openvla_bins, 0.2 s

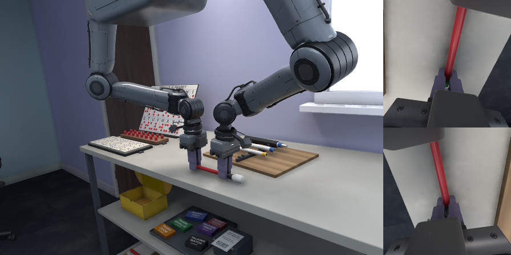R 108 152 879, 1 96 28, 70 -21 68, 12. L 13 138 970, 7 97 22, -70 20 -69, 12. Base. Camera 358, -8 -97 -21

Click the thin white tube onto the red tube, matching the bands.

129 128 127 128 128 128 0 128 128 127 129 129 127 109 128 128 128
